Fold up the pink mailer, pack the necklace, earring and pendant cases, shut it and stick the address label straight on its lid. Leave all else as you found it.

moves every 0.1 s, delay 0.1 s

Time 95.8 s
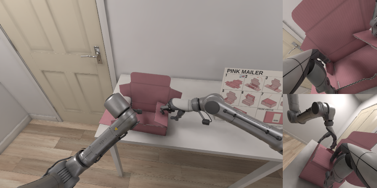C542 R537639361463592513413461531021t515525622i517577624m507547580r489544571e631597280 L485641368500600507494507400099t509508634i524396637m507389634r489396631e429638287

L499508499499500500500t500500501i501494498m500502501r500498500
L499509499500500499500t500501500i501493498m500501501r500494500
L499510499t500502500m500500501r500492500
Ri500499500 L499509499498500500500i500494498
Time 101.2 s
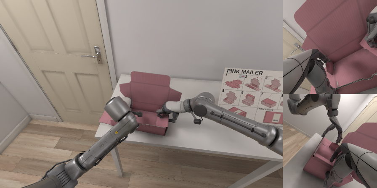C542 R534647363477597508409475532020t515525622i518574622m507548575r489544567e626596287 L486642368500599512495512401101t509506633i525393636m507386635r489388631e428639286

Rm500500501 Lt500502500m500508502
Rt500505499m500500497r500501498
R500505500500501500500t500504499i500497500m500500498 Lt500501500m500509502
R504500498502502506500t500501500i500499500m500500501r500499500 L499509499
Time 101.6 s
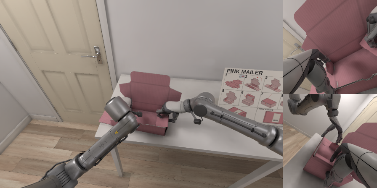C542 R534647362476597509409475532019t516526622i518574622m507547576r489544568e626596287 L486642368500599513495513401104t509509633i525392636m507386635r489388631e428639286

R508496497504502513500t500499500i499500500r500499502 L499511499
R508496498506501516500i500500499 L499512499
R505499499506501516500t500498500i500501499 L500513498m499509503
R502502500503501511500t500498500 L499513499
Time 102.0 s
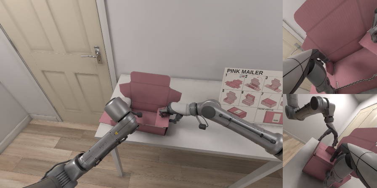C542 R536646362459590516416456531020t516525622i517575622m507547578r489543569e629600280 L485642368500599514495514401104t509510633i525392636m507386635r489388631e428639285

R500505501501500504500t499496500i499503500 Lm500510503
R498508502t499496500i499504500 Lm501511503
R496509502m500499501 Lm501512503
R493510502 L499512500
